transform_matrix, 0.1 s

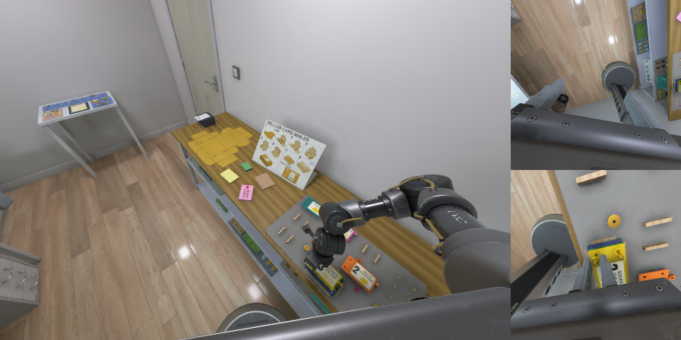R 310 -264 79, 0 0 -100, 55 -84 0, 16. L 349 468 570, 0 0 -100, 0 -100 0, 110. Base. Head -7 46. Camera 130 -10 820, 69 -9 -72, -12 -99 0
right matrix: 0.836 0.549 0.001 0.310 0.549 -0.836 0.000 -0.264 0.001 0.001 -1.000 0.079; gripper: 0.016
left matrix: 1.000 0.000 0.000 0.349 0.000 -1.000 -0.001 0.468 0.000 0.001 -1.000 0.570; gripper: 0.110
base: 0.000 0.000 0.000
head: -0.124 0.802

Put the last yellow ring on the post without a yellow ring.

right matrix: 0.836 0.549 0.001 0.309 0.549 -0.836 0.000 -0.264 0.000 0.001 -1.000 0.073; gripper: 0.010
